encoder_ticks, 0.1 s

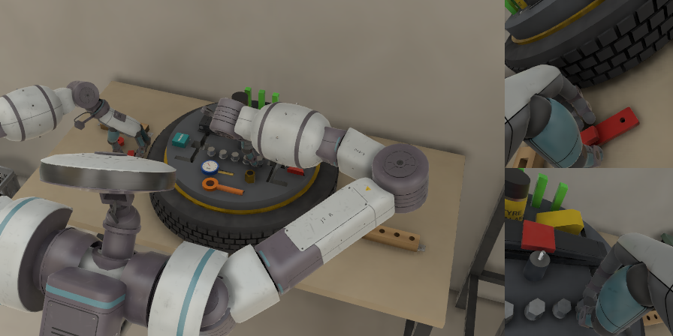R joints 148 44 -102 126 68 -97 110, 680 -132 193, 2 0 -100, 86 -51 2, 4, tips 22 40 153, 24 73 155, 9 56 78. L joints 117 67 -86 99 110 -57 -46, 732 325 28, 0 1 -100, -36 93 1, 35, tips 21 -30 153, 30 -86 154, 6 -86 154. Torso joints 262. Base. Camera -501 -511 1359, 68 23 -70, 32 -95 0
3729,2546,890,3478,2821,945,3303,4,22,40,153,24,73,155,9,56,78,3374,2813,1071,3172,3305,1396,1528,35,21,-30,153,30,-86,154,6,-86,154,262,0,0,2048

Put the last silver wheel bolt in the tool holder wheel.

3723,2546,888,3480,2814,947,3307,0,24,56,148,26,57,150,9,56,78,3374,2813,1071,3172,3305,1396,1528,35,21,-29,153,30,-85,154,6,-86,154,262,0,0,2048
